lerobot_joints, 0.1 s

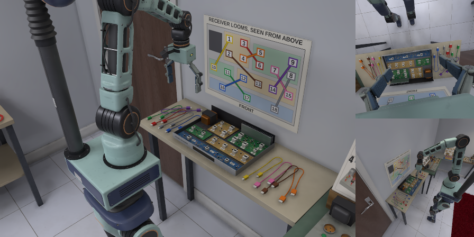R joints -16 8 2 113 0 59 10, 415 121 336, 0 0 -100, -13 99 0, 138. Torso joints 442. Base. Camera -394 -821 991, 53 65 -55, 75 -66 -6
{"j1.pos": -16.1, "j2.pos": 8.5, "j3.pos": 1.5, "j4.pos": 112.8, "j5.pos": -0.2, "j6.pos": 58.7, "j7.pos": 10.4, "grip.pos": 100, "t1.pos": 442.3, "forward.pos": 0.0, "left.pos": 0.0, "turn_left.pos": 0.0}

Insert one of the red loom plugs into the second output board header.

{"j1.pos": -13.9, "j2.pos": 8.5, "j3.pos": 3.9, "j4.pos": 112.8, "j5.pos": -0.6, "j6.pos": 58.7, "j7.pos": -14.1, "grip.pos": 71, "t1.pos": 442.3, "forward.pos": 0.0, "left.pos": 0.0, "turn_left.pos": 0.0}
